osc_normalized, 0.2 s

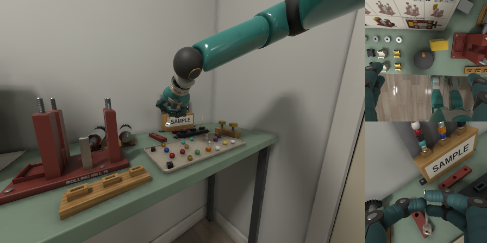R 603 -288 887, 78 -21 -59, -43 -86 -27, 0, tips 0 -9 129, 12 6 131, -12 6 130. L 509 225 1079, 0 0 -100, 0 -100 0, 126, tips 0 75 145, 12 -74 147, -12 -74 147. Base. Head -34 10. Camera 170 -52 943, 81 -55 -18, -56 -83 0

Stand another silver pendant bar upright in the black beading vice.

[-0.010, -0.055, 0.020, -0.066, -0.116, 0.122, 1.00, 0.000, 0.000, 0.000, 0.000, 0.000, 0.000, 0.000, 0.000, 0.000, 0.000, 0.000, 0.000, 0.000, 0.000, 0.000, -1.00, 0.000, 0.000, 0.000, 0.000, 0.000, 0.000, 0.000, 0.000, 0.000, 0.000, 0.000, 0.000, 0.000, 0.000]
